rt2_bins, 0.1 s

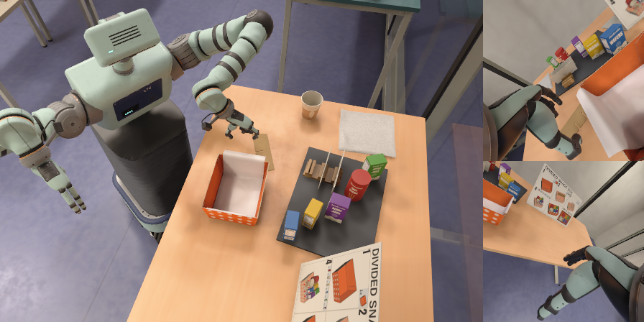R 452 -334 265, 0 0 -100, 100 0 0, 81, tips 13 -10 103, 18 89 104, 3 90 105. L 517 165 144, 0 0 -100, -69 -73 0, 41, tips 13 -3 98, 12 -77 99, 5 -37 62. Base. Camera 1065 -278 1023, -45 36 -82, 64 77 -2

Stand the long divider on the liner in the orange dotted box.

0 128 128 128 128 128 128 0 128 128 128 128 128 128 128 128 128 128 133 123 128 128 132 124 128 128 128 128 128 128 128 128 128 128 128 128
